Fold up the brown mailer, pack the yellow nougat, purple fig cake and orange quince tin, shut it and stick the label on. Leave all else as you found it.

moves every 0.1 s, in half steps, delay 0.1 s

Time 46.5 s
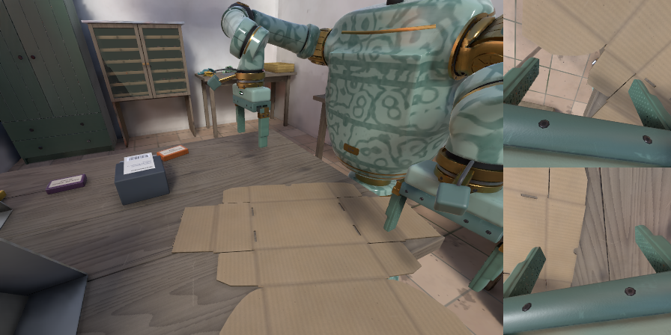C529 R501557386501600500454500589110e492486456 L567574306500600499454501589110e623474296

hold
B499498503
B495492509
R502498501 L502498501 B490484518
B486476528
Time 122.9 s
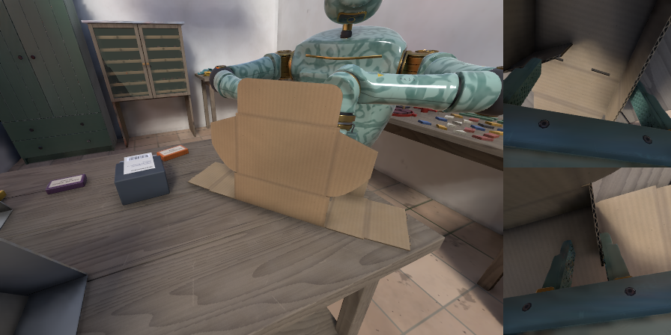C529 R501584375478590463413499549032e477530456 L548579366492598483542518589105e623526363

R519496466
R514496473
R510496477
R510496485
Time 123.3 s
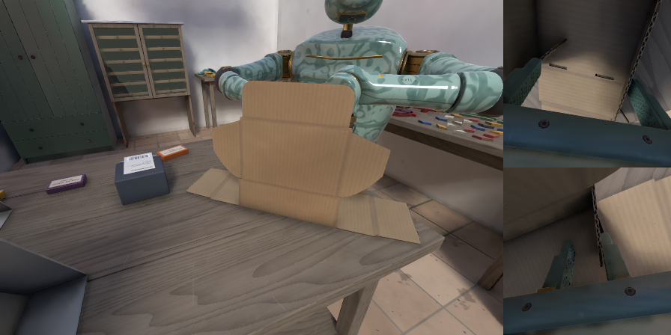C529 R503584369479591464413499549032e481531452 L548579366493598483541518589105e624526363

hold
hold
hold
R504496518
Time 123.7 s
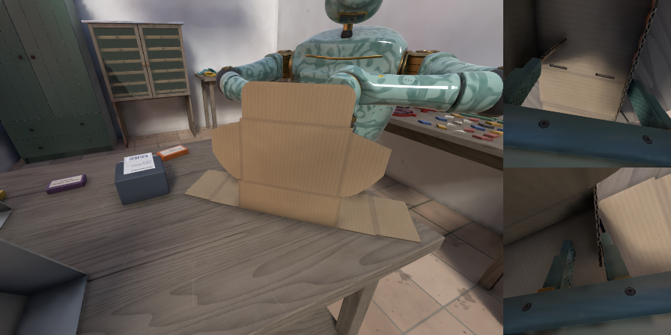C529 R503584368478591463413499549032e482531452 L548579366493598483540518590105e624525363

R498498542
R482498552
R466502547
R454504535
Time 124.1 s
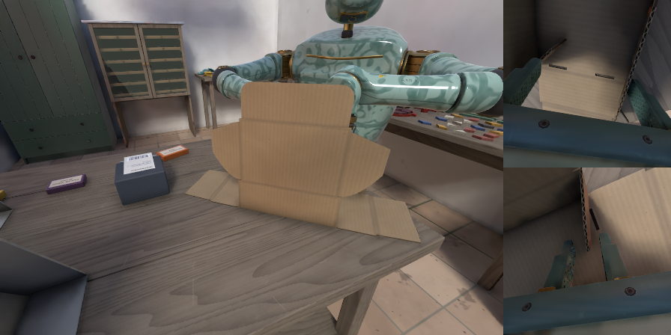C529 R501583376479590462412500548030e474530460 L548579366493598483541518589105e624526363

R449498529
R460464532502500497500
R476426540505500491486
R495414555510498477500
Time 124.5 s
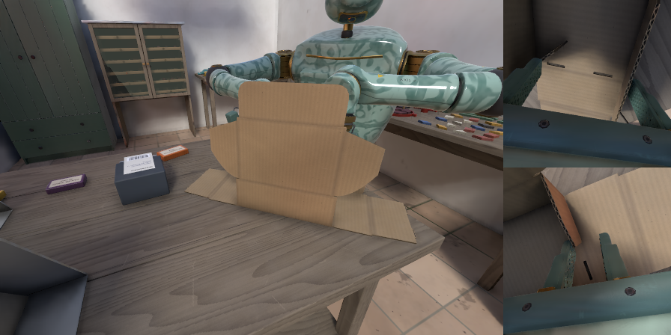C529 R493578383481591462412501548030e468526468 L548579367492598484543517589104e623526363

R506432571516496467471
R514462590518494461500
R521490603518494461500
R525514608519494459500
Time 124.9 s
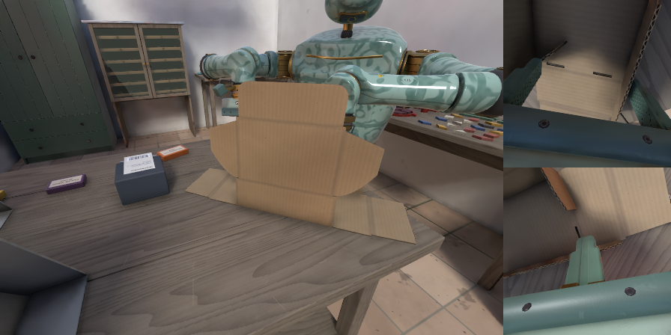C529 R495565400504596471413518545000e461521483 L548579367492598484543517589104e623526363

R522534596520494462500
R513566561515496471500
R506586522508498483500
R502566504505498491500
